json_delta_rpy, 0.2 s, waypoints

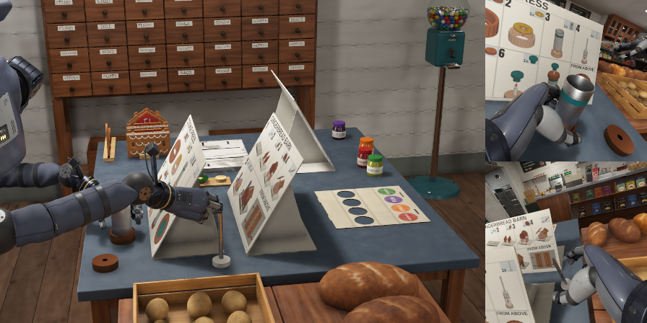R 624 -55 1008, -2 77 -64, 100 4 0, 69, tips 15 5 124, 24 88 126, 6 89 126, -10 40 66, -21 39 59. L 370 107 878, 41 -71 -57, -90 -43 -11, 80, tips 15 1 124, 21 -94 125, 4 -94 125, -13 -94 122, -27 -96 107. Camera 958 -1598 1731, -13 92 -36, 99 14 -1

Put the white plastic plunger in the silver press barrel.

{"right": {"position": {"x": 37.4, "y": 8.5, "z": -6.0}, "rotation": {"roll": 7.8, "pitch": 0.1, "yaw": -1.1}, "thumb": {"thumb_x": -0.7, "thumb_y": -0.5, "thumb_z": 0.0}, "index": {"index_x": 0.0, "index_y": 0.8, "index_z": 0.0}, "middle": {"middle_x": 0.0, "middle_y": 0.5, "middle_z": 0.0}, "ring": {"ring_x": 0.0, "ring_y": 0.1, "ring_z": -0.1}, "little": {"little_x": 0.1, "little_y": 0.1, "little_z": 0.0}}, "left": {"position": {"x": 0.0, "y": 0.2, "z": -0.3}, "thumb": {"thumb_x": -0.1, "thumb_y": 0.5, "thumb_z": 0.1}, "index": {"index_x": 0.1, "index_y": -0.1, "index_z": 0.0}, "middle": {"middle_x": 0.0, "middle_y": 0.2, "middle_z": 0.0}, "ring": {"ring_x": -0.4, "ring_y": -0.5, "ring_z": 0.0}, "little": {"little_x": 0.4, "little_y": 0.5, "little_z": 0.3}}}
